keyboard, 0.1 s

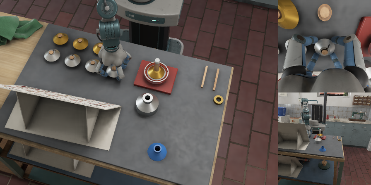R -101 1204 798, 0 100 0, 48 0 -88, 64, tips 0 -41 157, 41 0 157, 0 41 158, -41 0 157. Base. Camera 1238, 0 87 50, 100 0 0

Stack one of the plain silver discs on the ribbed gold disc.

> r2 x16
